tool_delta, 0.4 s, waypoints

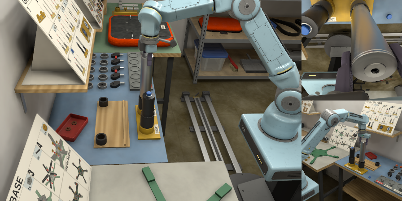R 25 562 1018, 0 100 0, -30 0 96, 49. Camera 848, 3 59 80, 100 -6 0

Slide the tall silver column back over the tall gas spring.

R499499511499500500490
